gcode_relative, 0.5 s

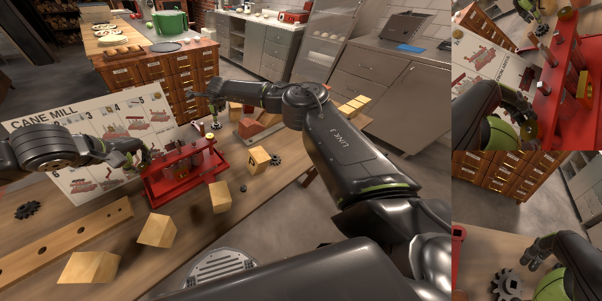R 702 -108 865, 0 -1 -100, 99 -15 0, 44, tips 15 18 124, 23 76 125, 6 76 125, -10 40 66, -21 39 60. L 419 171 935, 1 0 -100, -89 45 -1, 21, tips 15 -29 124, 25 -64 125, 6 -65 125, -10 -40 63, -21 -39 57. Base. Camera 99 -17 1316, 64 -15 -76, -23 -97 0

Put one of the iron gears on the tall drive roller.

T1 G91 G1 X2.8 Y-4.9 Z-36.5 A0.0 B0.0 C0.0 S43.6
T2 G91 G1 X0.0 Y0.0 Z0.0 A0.0 B0.0 C0.0 S5.6
T2 M100 (index) -0.7 1.4 -0.2
T2 M100 (middle) 0.0 1.3 -0.4
T2 M100 (ring) 0.2 0.1 -4.6
T2 M100 (little) -0.6 -0.3 -2.8
